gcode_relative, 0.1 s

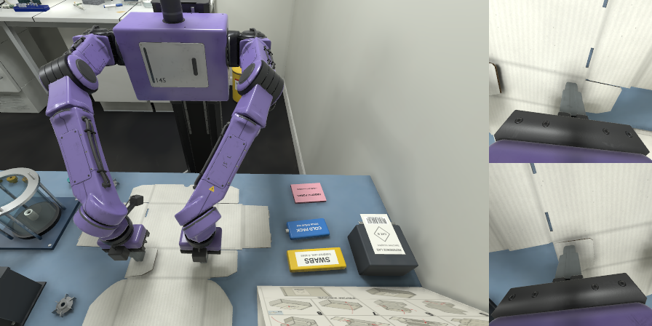R 629 -58 19, 0 6 -100, 1 100 6, 0. L 633 114 15, 1 -6 -100, 0 100 -6, 0. Base. Camera 883 211 655, -68 2 -73, 1 100 2

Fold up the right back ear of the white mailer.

T1 G91 G1 X-0.4 Y3.9 Z18.6 A0.9 B0.0 C0.0 S0.0
